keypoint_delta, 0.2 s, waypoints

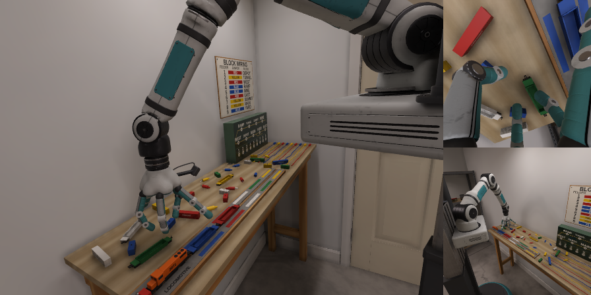R -177 320 538, 1 100 -3, -45 -2 -89, 59, tips 0 -36 147, 113 -37 129, 22 30 147, -23 31 147, -113 -36 129. Base. Camera 370, -2 24 97, 100 9 0

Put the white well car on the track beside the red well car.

R465500509509498474493502538t500511500i500500500m493490500r508490500l501500501 B500500500
